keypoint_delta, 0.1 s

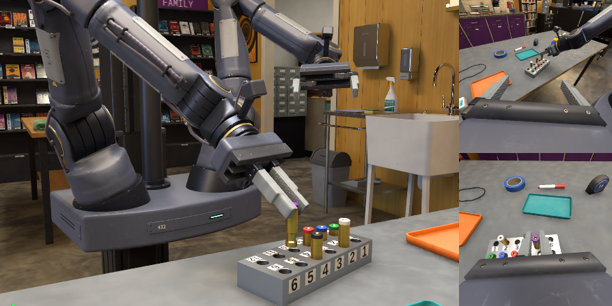R 84 164 594, 55 60 -59, -73 0 -68, 15. L 202 21 970, -17 37 -91, -98 5 21, 110. Camera 1094, 0 15 99, 100 1 0

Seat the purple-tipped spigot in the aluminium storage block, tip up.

R507505525490500490512500511 L500500500
